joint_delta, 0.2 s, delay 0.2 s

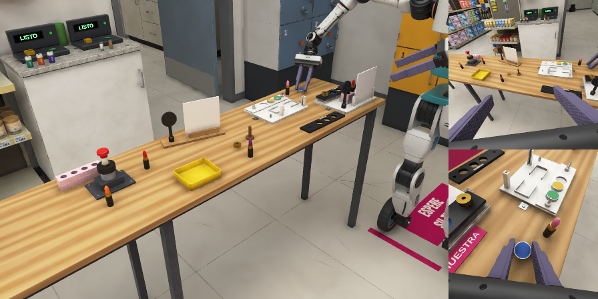R joints 55 103 -113 74 3 41 -115, 279 -650 826, 58 22 -79, 36 -93 0, 35. L joints 64 23 -46 93 78 -63 165, 574 -57 1130, 32 -80 -50, -93 -37 0, 128. Torso joints 404. Base. Camera 1714 448 1531, -55 -66 -51, -75 66 -4

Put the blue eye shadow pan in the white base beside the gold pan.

R490553568543411510580495 L499500500500499501500500 T501 B500500500
